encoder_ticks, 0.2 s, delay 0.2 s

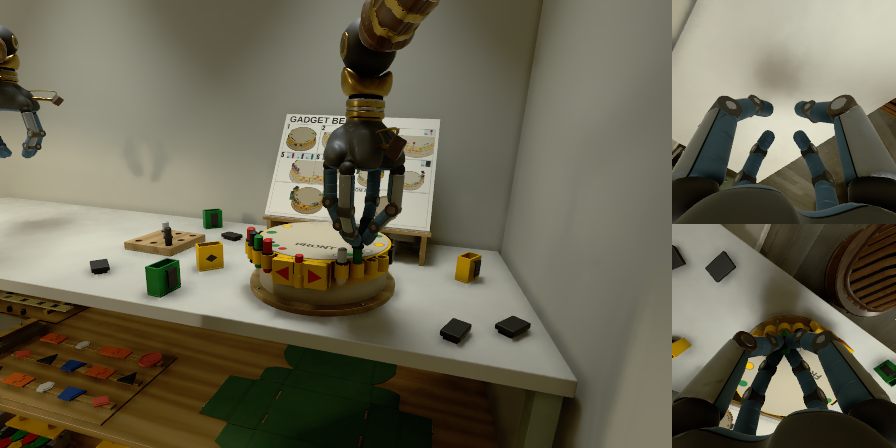R joints 97 69 -120 117 56 -75 -47, 424 -492 145, 0 -1 -100, 23 97 -1, 10, tips 0 -14 179, 16 0 178, 0 15 179, -14 0 179. L joints 12 27 20 90 -10 -115 56, 640 517 216, 0 0 -100, 0 -100 0, 50, tips 0 35 179, 34 0 178, 0 -35 179, -35 0 179. Torso joints 612. Base. Camera -138 -578 303, 95 21 -25, 23 -97 4
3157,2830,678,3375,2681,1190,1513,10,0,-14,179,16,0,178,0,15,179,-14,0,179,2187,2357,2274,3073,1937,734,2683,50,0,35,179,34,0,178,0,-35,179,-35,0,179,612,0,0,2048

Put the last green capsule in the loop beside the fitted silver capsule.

3152,2814,662,3349,2665,1206,1508,13,0,-16,179,17,0,178,0,18,179,-16,0,179,2187,2357,2274,3073,1937,734,2683,50,0,35,179,35,0,178,0,-35,178,-35,0,178,612,0,0,2048
